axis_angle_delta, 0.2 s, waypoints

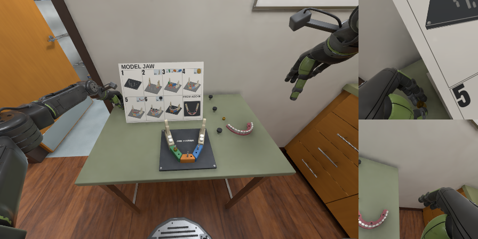R 441 -373 1156, 1 -1 -100, 87 -50 1, 96, tips 15 -12 123, 21 106 124, 4 106 125, -13 107 122, -28 104 102. L 704 302 893, 0 -26 -97, -100 1 0, 7, tips 15 -36 124, 24 -57 125, 6 -59 125, -10 -43 56, -22 -41 51. Base. Head -3 44. Camera 106 -5 1355, 71 -3 -70, -5 -100 0

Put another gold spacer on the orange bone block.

right position: -0.1 0.0 0.0; rotation: -0.66 -0.72 -0.23 0.1
left position: -4.5 0.0 0.7; rotation: 0.03 0.02 -1.00 2.4; gripper: 0.0; thumb: 0.2 -1.1 -0.3; index: -0.2 0.6 -0.2; middle: 0.0 0.6 -0.3; ring: 0.0 0.0 0.0; little: 0.0 0.0 0.0
base: 0.0 0.0 0.0
